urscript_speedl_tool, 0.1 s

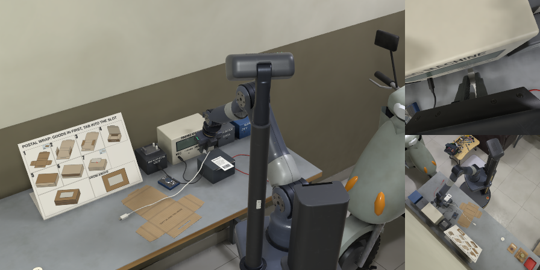R -17 1189 1767, -23 92 33, 83 1 55, 15. Base. Camera 1241, -1 53 85, 100 2 0

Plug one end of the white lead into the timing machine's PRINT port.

speedl(in_tool([-0.002, -0.005, 0.014, 0.00, 0.00, 0.00]), a=5)
rq_move(255)
set_base([0.000, 0.000, 0.00])
